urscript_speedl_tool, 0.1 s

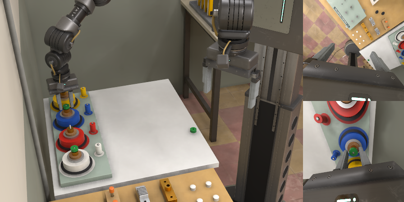R -357 940 1430, 0 100 0, -93 0 -36, 33. L 173 573 903, 0 100 0, -80 0 60, 110. Base. Camera 1041, -1 54 84, 100 3 0

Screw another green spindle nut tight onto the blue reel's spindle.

speedl(in_tool([0.000, 0.000, 0.000, 0.00, 0.01, 1.02]), a=5) # right
rq_move(227) # right
speedl(in_tool([0.000, 0.000, 0.000, 0.00, 0.00, 0.00]), a=5) # left
rq_move(0) # left
set_base([0.000, 0.000, 0.00])
